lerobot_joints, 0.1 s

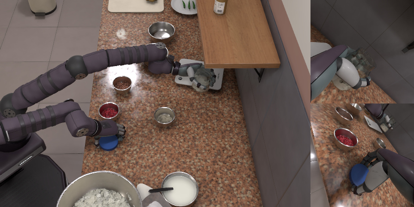R joints -39 57 32 68 -29 45 -12, 473 377 17, 0 0 -100, 12 99 0, 75, tips 15 -2 140, 21 87 140, 4 88 140, -13 83 136, -27 85 121. L joints 41 39 -34 47 105 35 -15, 621 839 115, 98 -12 -16, -13 -99 -3, 33, tips 17 -14 138, 20 -68 138, 3 -56 141, -13 -65 135, -28 -81 121. Torso joints 371. Camera 1201 -95 1302, -44 45 -78, 72 70 1
{"right_j1.pos": -38.7, "right_j2.pos": 57.3, "right_j3.pos": 31.8, "right_j4.pos": 68.2, "right_j5.pos": -28.9, "right_j6.pos": 45.0, "right_j7.pos": -12.2, "right_grip.pos": 66, "right_thumb_x.pos": 15.2, "right_thumb_y.pos": -2.3, "right_thumb_z.pos": 139.9, "right_index_x.pos": 20.8, "right_index_y.pos": 86.9, "right_index_z.pos": 140.4, "right_middle_x.pos": 3.6, "right_middle_y.pos": 88.4, "right_middle_z.pos": 140.4, "right_ring_x.pos": -12.6, "right_ring_y.pos": 83.2, "right_ring_z.pos": 136.0, "right_little_x.pos": -27.1, "right_little_y.pos": 84.9, "right_little_z.pos": 120.7, "left_j1.pos": 41.1, "left_j2.pos": 38.9, "left_j3.pos": -33.6, "left_j4.pos": 46.9, "left_j5.pos": 104.9, "left_j6.pos": 34.6, "left_j7.pos": -14.8, "left_grip.pos": 29, "left_thumb_x.pos": 17.0, "left_thumb_y.pos": -14.0, "left_thumb_z.pos": 138.2, "left_index_x.pos": 20.0, "left_index_y.pos": -68.1, "left_index_z.pos": 137.9, "left_middle_x.pos": 3.4, "left_middle_y.pos": -55.6, "left_middle_z.pos": 141.3, "left_ring_x.pos": -12.8, "left_ring_y.pos": -65.3, "left_ring_z.pos": 135.2, "left_little_x.pos": -28.2, "left_little_y.pos": -81.1, "left_little_z.pos": 120.8, "t1.pos": 370.8}

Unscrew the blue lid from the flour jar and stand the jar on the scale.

{"right_j1.pos": -39.1, "right_j2.pos": 56.9, "right_j3.pos": 32.6, "right_j4.pos": 66.1, "right_j5.pos": -28.6, "right_j6.pos": 47.5, "right_j7.pos": -12.4, "right_grip.pos": 89, "right_thumb_x.pos": 15.3, "right_thumb_y.pos": -16.9, "right_thumb_z.pos": 139.4, "right_index_x.pos": 20.8, "right_index_y.pos": 100.0, "right_index_z.pos": 140.4, "right_middle_x.pos": 3.6, "right_middle_y.pos": 100.5, "right_middle_z.pos": 140.4, "right_ring_x.pos": -12.6, "right_ring_y.pos": 99.8, "right_ring_z.pos": 136.1, "right_little_x.pos": -27.0, "right_little_y.pos": 100.7, "right_little_z.pos": 120.7, "left_j1.pos": 43.1, "left_j2.pos": 40.4, "left_j3.pos": -34.5, "left_j4.pos": 44.1, "left_j5.pos": 107.1, "left_j6.pos": 24.6, "left_j7.pos": -13.3, "left_grip.pos": 16, "left_thumb_x.pos": 17.0, "left_thumb_y.pos": -37.7, "left_thumb_z.pos": 134.0, "left_index_x.pos": 20.0, "left_index_y.pos": -56.7, "left_index_z.pos": 136.1, "left_middle_x.pos": 4.3, "left_middle_y.pos": -40.8, "left_middle_z.pos": 136.0, "left_ring_x.pos": -12.6, "left_ring_y.pos": -63.6, "left_ring_z.pos": 134.8, "left_little_x.pos": -28.0, "left_little_y.pos": -80.1, "left_little_z.pos": 120.9, "t1.pos": 370.8}
